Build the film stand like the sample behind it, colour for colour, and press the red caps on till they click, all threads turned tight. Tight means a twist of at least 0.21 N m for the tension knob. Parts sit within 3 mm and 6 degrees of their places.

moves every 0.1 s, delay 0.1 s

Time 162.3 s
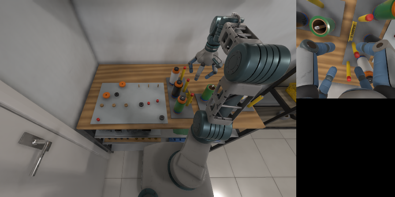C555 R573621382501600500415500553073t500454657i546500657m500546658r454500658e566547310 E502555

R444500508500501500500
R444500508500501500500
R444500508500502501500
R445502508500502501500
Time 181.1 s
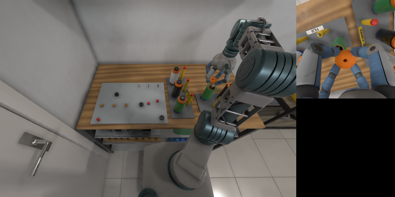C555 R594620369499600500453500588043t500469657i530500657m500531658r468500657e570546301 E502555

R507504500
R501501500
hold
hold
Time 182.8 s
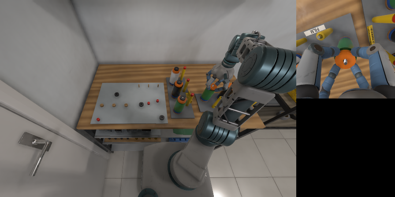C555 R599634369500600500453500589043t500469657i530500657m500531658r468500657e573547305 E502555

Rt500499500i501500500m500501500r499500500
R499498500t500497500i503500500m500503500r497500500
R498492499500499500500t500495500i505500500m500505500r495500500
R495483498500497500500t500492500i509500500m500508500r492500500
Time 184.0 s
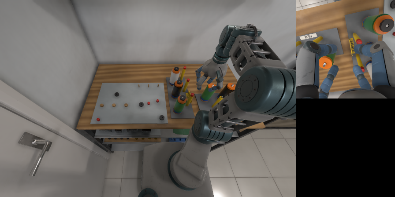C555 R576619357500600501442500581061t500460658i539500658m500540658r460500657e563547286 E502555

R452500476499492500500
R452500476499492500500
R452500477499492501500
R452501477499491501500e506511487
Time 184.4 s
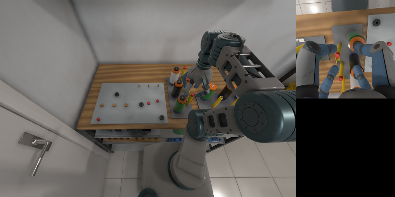C555 R558619348501600501433500575061t500460658i539500658m500540658r460500657e561551275 E502555

R453504477499491501500e508510491
R454510478500492501500e506509496
R458521480499493501500e503507500
R464530483499493501500e500505504
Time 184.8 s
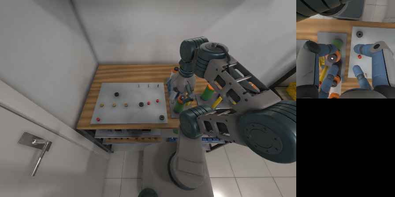C555 R538620338500600501425500566061t500460658i539500658m500540658r460500657e565555271 E502555

R476530488499495501500e500502506
R485527493500497501500e511494515
R490525496e522485528
R493525497500499501500e520482534
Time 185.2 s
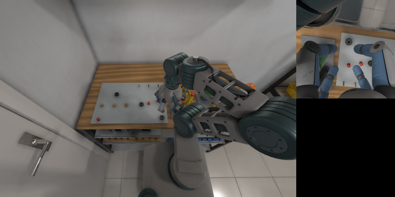C555 R525633332500600500419500559061t500460658i539500658m500540658r460500657e567556275 E502555

R495532497e509481534
R496537497500499500500e497483531
R499534498e491488523
R500525499e491494515
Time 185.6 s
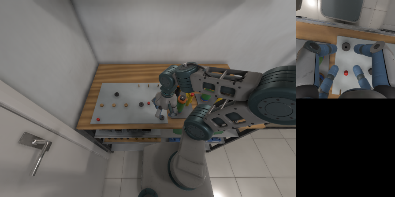C555 R522644331501600500419500558061t500460658i539500658m500540658r460500657e571548289 E502555

R500513500
R500504500500500501500
hold
hold
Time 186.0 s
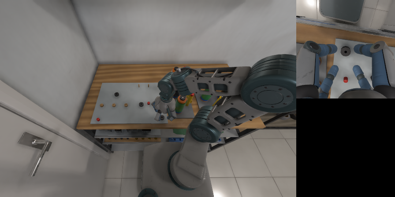C555 R522652330501600500418500558061t500460658i539500658m500540658r460500657e568546293 E502555

hold
R500511501t500505500i495500500m500494500r505500500
R500521501
R500523501t500505500i495500500m500494500r505500500
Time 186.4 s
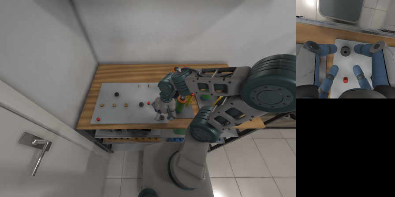C555 R522654331500600500418500558059t500461658i539500658m500539658r461500657e567546294 E502555

R501519500t500505500i495500500m500494500r505500500
R501514500t500505500i495500500m500494500r505500500
R500509500t500505500i495500500m500494500r505500500
R500504500t500505500i495500500m500494500r505500500
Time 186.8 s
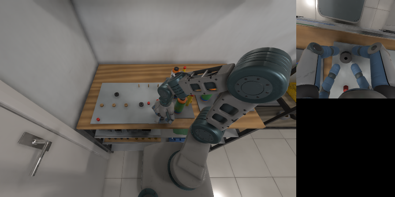C555 R522662331500600500418500558047t500467658i533500658m500533658r467500657e561546299 E502555

Rt500505500i495500500m500494500r505500500
R500501500t500505500i495500500m500494500r505500500
Rt500505500i495500500m500494500r505500500
Rt500505500i495500500m500494500r505500500
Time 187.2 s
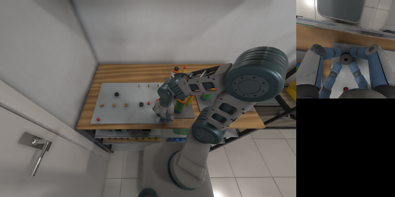C555 R522664331500600500418500558034t500473658i528500658m500526658r472500657e561546300 E502555

Rt500501500i495500500m500499499r505500500
Ri499500500m500499499r505500500
Rt500505498i494500498m500492497r505500498
Rt500511495i486500493m500483493r513500494
R500497500t500515493i479500489m500477489r519500490
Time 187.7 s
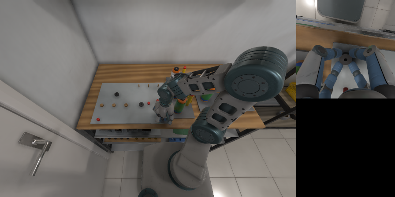C555 R522664331500600500418500558028t500476658i524500658m500523658r477500658e561546300 E502555

R500490500t500512494i483500491m500481491r515500492
R500479500t500511495i484500492
R501468500r515500492
R502458501t500512495i482500491m500480490r516500491
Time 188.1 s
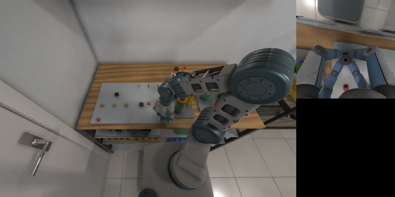C555 R522659331500600500418500558025t500477657i523500657m500522658r478500657e564546297 E502555

R503451501t500513494i480500490m500478488r519500490e526500480
R508448502500499500500t500515493i478500488m500476487r521500489e524500481
R516449504500497500500m500475487e522501480
R524453507499496500500e517502480
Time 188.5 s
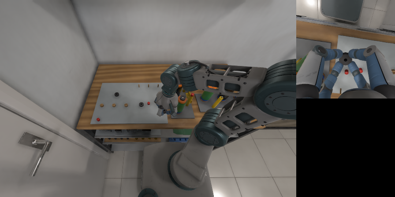C555 R524640331500600501418499557025t500477657i523500657m500521658r478500657e575546288 E502555

R532459509499495499500e514501480
R539467512500494499500
R545476513500493500500
R550486515500492500500
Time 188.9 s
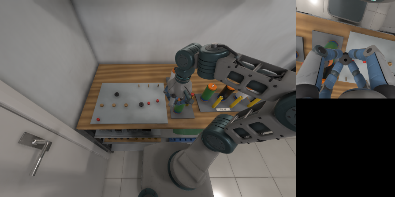C555 R534624334500600500415500552025t500477657i523500657m500521658r478500657e582547279 E502555

R552494515500492499500
R552499515500492499500
R552501515500492499500
R553501515500492499500
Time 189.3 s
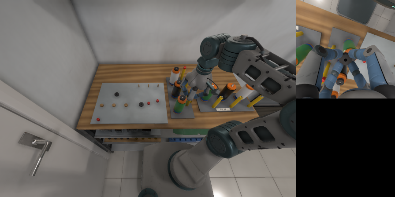C555 R558619341499600500409499541025t500477657i523500657m500521658r478500657e582547273 E502555

R553501515500492499500
R553502516501492499500
R553502516501492499500
R553501515500492499500
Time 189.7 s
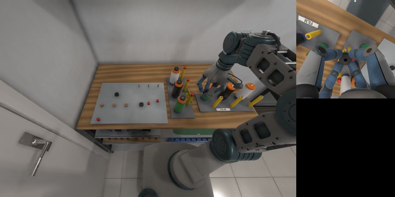C555 R580619348499600500405499530025t500477657i522500657m500521658r478500657e581546276 E502555

R553501515500492499500
R553501516501492499500
R553501516501492499500
R552502516501492499500
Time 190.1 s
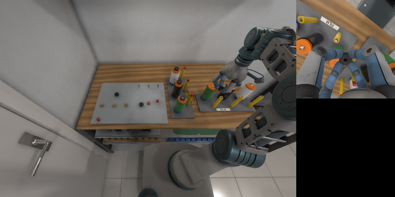C555 R602619354499600500402499519025t500477657i522500657m500521658r478500657e585547285 E502555

R553502516500492499500
R553502515500492499500
R553502516501492499500
R553501516501492499500
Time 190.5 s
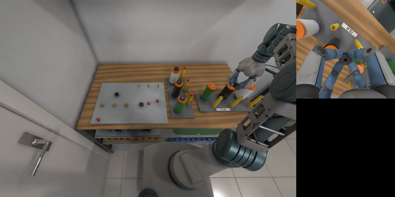C555 R624619360499600499400499507025t500477657i522500657m500521658r478500657e593550296 E502555

R553501516501492499500
R550504516500492499500
R545507515500493499500e529530526
R537510512501494500500e526528520
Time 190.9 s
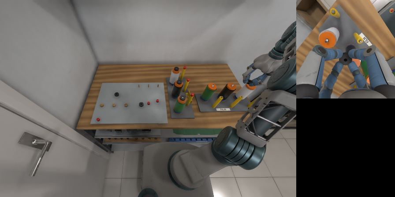C555 R643619366499600500400499497025t500477657i522500657m500521658r478500657e604559308 E502555

R528512508501496500500e518520515
R517509506501497499500e509511510
Re504503504
R502501500
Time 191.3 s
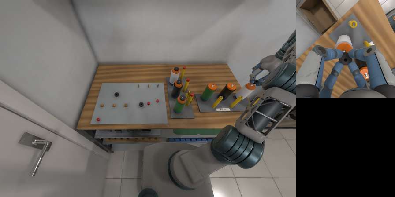C555 R658624371500600500401500488025t500477657i522500657m500521658r478500657e612568315 E502555

hold
hold
R500503500500488500500
R501506499500475500500
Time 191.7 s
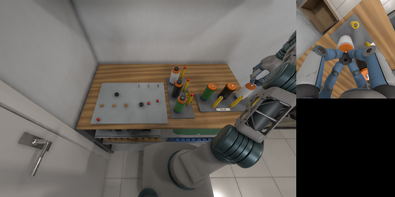C555 R658624371500600500401500488025t500477657i522500657m500521658r478500657e613568315 E502555

R501511499500469500500e513510494
R500514500500470500500e515515494
R500511499500481500500e509510495
R500507499
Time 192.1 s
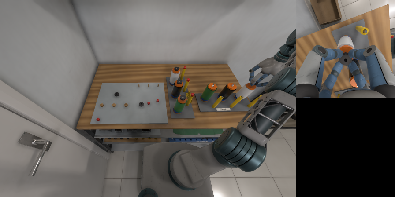C555 R659627371500600500411500455025t500477657i522500657m500521658r478500657e617572314 E502555

R500503500
hold
hold
R500500500500523500500
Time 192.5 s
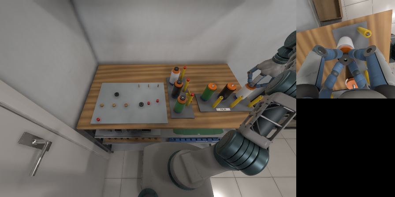C555 R659629371500600500416500445025t500477657i522500657m500521658r478500657e618573313 E502555

R500500500500545500500
R500500500500555500500
R500500500500555500500e491492505
R501500500500555500500
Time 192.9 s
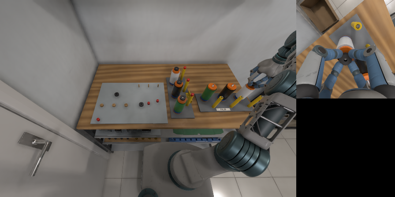C555 R659629371500600500400500494025t500477657i522500657m500521658r478500657e617572313 E502555

R501500500500555500500e496495505
R500500500500555500500
R500500500500556500500e496494504
R500500500500556500500
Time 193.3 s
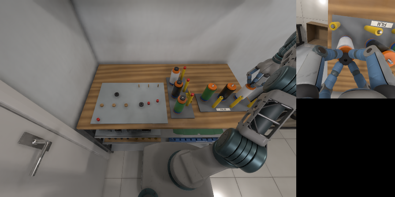C555 R659629371500600500420500560025t500477657i522500657m500521658r478500657e614570314 E502555

R500500500500555500500
R500500500500555500500e497496503
R500500500500555500500
R500500500500555500500
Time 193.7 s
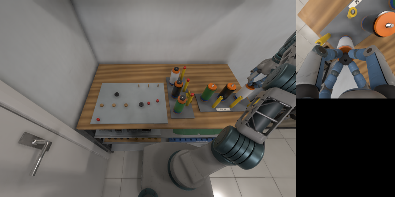C555 R659629371500600500488500599025t500477657i522500657m500521658r478500657e613568315 E502555

R500500500500555500500
R500500500500555500500
R500500500500556500500
R500500500500556500500
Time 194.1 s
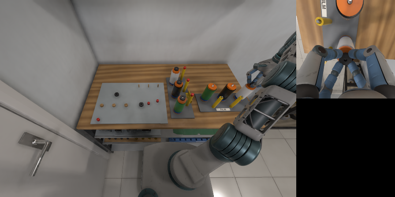C555 R659629371500600500571500570025t500477657i522500657m500521658r478500657e611567316 E502555

R500500500500555500500
R500501500500555500500
R500501500500555500500
R500500500500556500500
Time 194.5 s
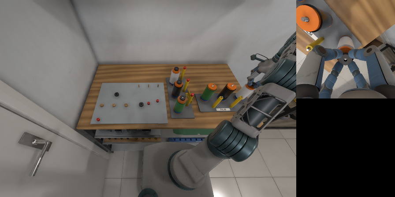C555 R659629371500600500600500507025t500477657i522500657m500521658r478500657e610566318 E502555

R500500500500556500500
R500501500500555500500
R500501501500555500500
R500500501500556500500
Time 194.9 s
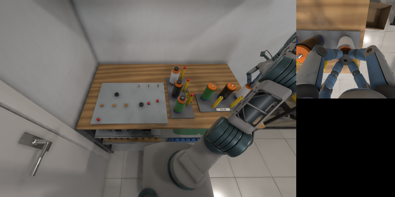C555 R659629370500600500574500433025t500477657i522500657m500521658r478500657e608565319 E502555

R500500501500552499500
R500500500500533499500
hold
R501500500500502500500
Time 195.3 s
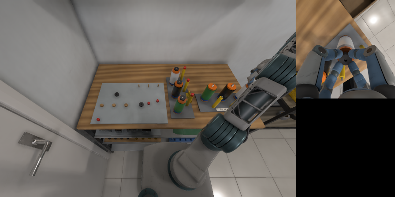C555 R659629370500600500508500400025t500478657i522500657m500521658r478500657e606564321 E502555

hold
hold
R500500501t500507497i488500495m501487494r511500495
R500501501501498500500t500501500i501500500m500501500r501500500
Rt500498500i502500500m500502500r498500500
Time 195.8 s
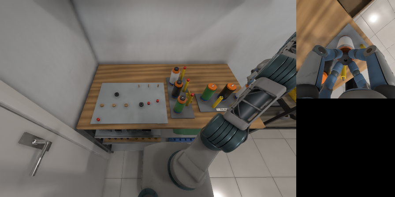C555 R659629370500600499503499400025t500477657i522500657m500521658r478500657e606564321 E502555

R500501501500495500500t500496500i504500500m500504500r496500500
R500501501500477500500t500493500i506500500m500508500r493500500
R500500500500457500500t500493500i506500500m500509499r492500500
R500499499500447500500t500496500i504500500m500506499r495500500
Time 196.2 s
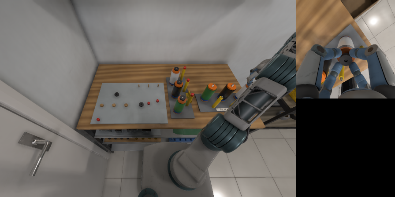C555 R659630371500600500518500402034t500473657i526500657m500526658r474500657e607564321 E502555

R500500500500445500500t500499500m500502499r498500500
R500500500500445500500m500499500
R500500500500445500500e506503494
R500500500500445500500
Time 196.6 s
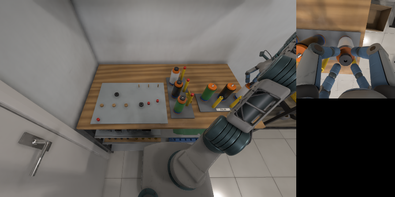C555 R659629371500600500582500443043t500469657i530500657m500532657r469500657e608564319 E502555

R500500500500445500500
R499500500500444500500
R499500500500445500500
R501500500500445500500
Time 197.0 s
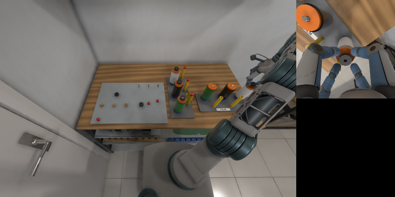C555 R659629371500600500598500521042t500469657i530500657m500531658r469500657e610565317 E502555

R500500500500445500500
R500500500500445500500
R500500500500445500500
R500500500499445500500
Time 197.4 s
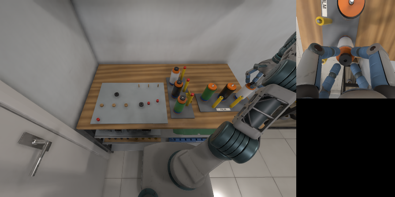C555 R659629371500600501553499585042t500469657i530500657m500531658r469500657e611566316 E502555

R500500500499445500500e504507497
R499500500500445500500
R500500499500445500500
R500500500500445500500
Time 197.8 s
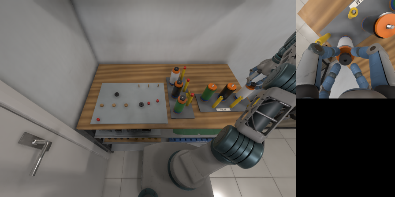C555 R659629371500600500476500597042t500469657i530500657m500531658r469500657e613568315 E502555

R500500501500445500500
R500500500500445500500e504506497
R500500499500446500500
R499500500500445500500
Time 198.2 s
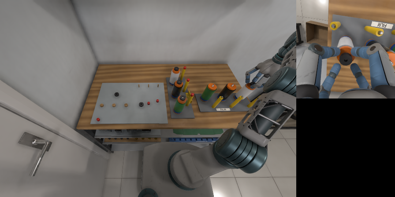C555 R659629371500600500419500558042t500469657i530500657m500531658r469500657e615571314 E502555

R500500500500445500500
R500501499500445500500
R499500500501446500500
R500500500501446500500
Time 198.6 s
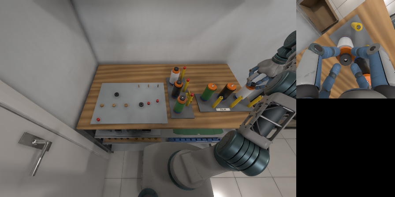C555 R659630371500600499404500472042t500469657i530500657m500531658r469500657e618574313 E502555

R500500500500449500500
R500501500500468500500
R500500500500488501500
hold
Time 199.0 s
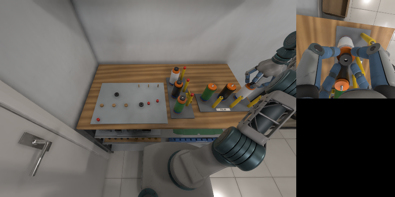C555 R659630371501600500443500418042t500469657i530500657m500531658r469500657e620574314 E502555

hold
hold
R500500499500502500500t500504500i495500500m500495500r504500500
R500500500500503500500
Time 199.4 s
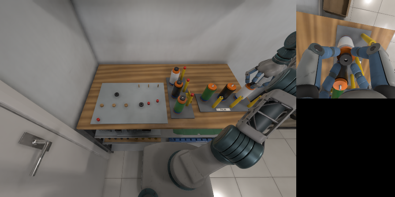C555 R659629371500600500444500417042t500469657i530500657m500531658r469500657e619573315 E502555

Rt500505500m500495500r504500500
Rt500505500i495500500m500495500r504500500
R500500500500501500500t500505500i495500500m500495500r504500500
R500500500500505500500t500505500m500495500r504500500
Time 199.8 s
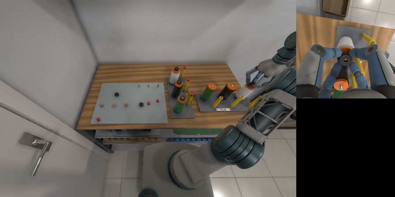C555 R659629371500600500442500419032t500475657i525500657m500525658r474500657e619573315 E502555

R499500500500523500500t500499500i501500500m500500499r504500500
R499500500500543500500t500503499i495500498m500494498r504500499
R500500500500554500500t500509496i486500494m500485494r512500495
R500500500499555500500t500515493i477500489m500478489r519500490
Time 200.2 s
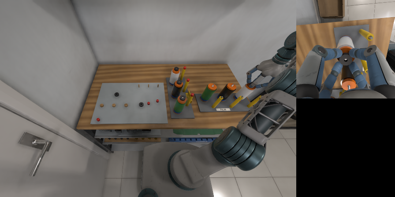C555 R659629371500600500419500442030t500476658i525500658m500524658r476500658e619573314 E502555

R500500500499555500500t500516492i476500487m500476487r521500488
R499500500500555500500i477500488
R499499500500555499500m500477488r520500489e490495502
R500499500500555499500t500514493
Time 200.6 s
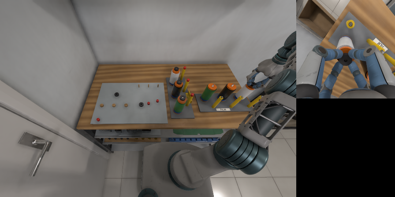C555 R659630370499600500402499519025t500478657i522500657m500522657r478500657e617572313 E502555

R500499500500555500500e496496503
R500499500500555500500
R500499500500556500500
R500499500500556500500
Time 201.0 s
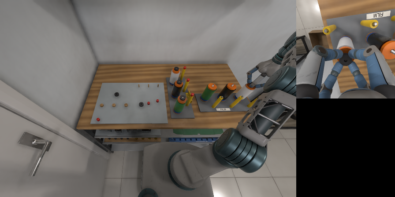C555 R659629370500600500445500584026t500478657i522500657m500522657r478500657e614569314 E502555

R500499500500555500500
R500499500500555500500e496494503
R500499500500555500500
R500499500500555500500
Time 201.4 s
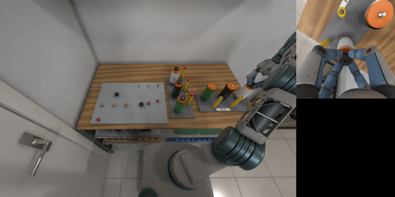C555 R659630371500600500523500597026t500478657i522500657m500522657r478500657e613568315 E502555

R500499500500556500500
R500499500500556500500
R500499500500555500500
R500499500500555500500
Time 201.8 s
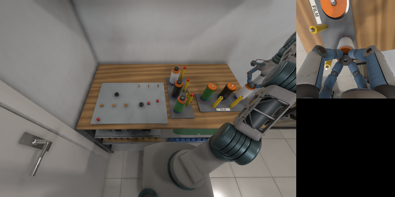C555 R659630370500600500586500550026t500478657i522500657m500522657r478500657e611566316 E502555

R500499500500556500500
R500499500500556500500
R500499500500555500500e497499502
R500500500500555500500
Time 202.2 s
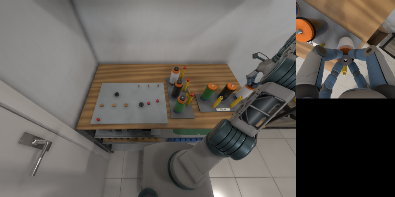C555 R659630370500600500598500482026t500478657i522500657m500522657r478500657e610565318 E502555

R500499500500556500500
R500499500500556500500
R500500500500555500500e497499503
R500499500500552500500
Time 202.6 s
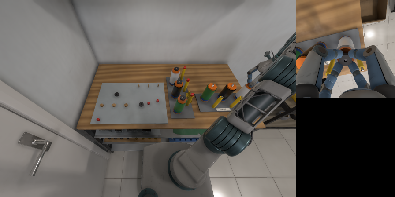C555 R659630370500600500555500416026t500478657i522500657m500522657r478500657e608564319 E502555

R500499500500533500500
R500499500500513500500
Rt500512495i481499490m501481490r517499492
Rt500510496i484499493m501484493r513499494
